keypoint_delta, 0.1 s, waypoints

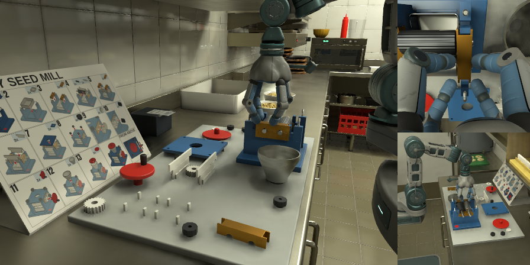R 182 208 810, 0 100 0, -92 0 -38, 39, tips 0 -29 157, 29 0 157, 0 29 157, -29 0 157. Base. Camera 1199, 0 30 95, 100 -1 0

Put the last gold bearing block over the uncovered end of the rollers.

R498487500507500502498501498t500498500i502500500m500502500r498500500 B500500500
